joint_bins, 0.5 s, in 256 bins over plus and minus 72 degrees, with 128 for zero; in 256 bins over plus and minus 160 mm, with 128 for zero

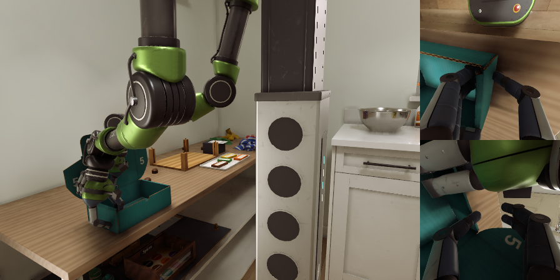R joints -32 8 72 5 -75 -46, 464 118 108, 16 72 -68, 15 66 74, 35, tips 0 -24 144, 12 28 146, -12 28 147. L joints -20 -4 79 -23 -82 -69, 389 111 32, -2 -29 -96, 7 96 -29, 8, tips 0 11 142, 12 -13 146, -12 -14 146. Torso joints 790. Base. Camera -219 609 407, 46 -87 -18, -88 -47 -3

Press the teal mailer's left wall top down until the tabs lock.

129 129 123 128 132 126 92 128 123 129 128 128 128 128 128 128 128 128 128 128 128 128 1 128 127 129 128 129 128 128 129 128 128 128 128 128
